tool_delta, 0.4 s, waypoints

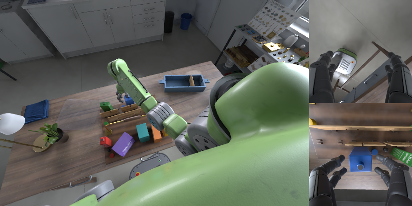R -173 661 428, 1 100 0, -94 1 -35, 74, tips 19 -45 147, 18 45 147, -18 45 147, -18 -45 147. L -532 649 -337, 0 100 0, -84 0 55, 126, tips 18 74 147, 18 -74 147, -18 -74 147, -18 74 147. Base. Head -30 60. Camera 773, 0 87 50, 100 0 0

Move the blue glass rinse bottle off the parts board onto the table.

R500500508499499499499t500501500i500499500m500499500r500501500 L499500500 B500500500 E501498
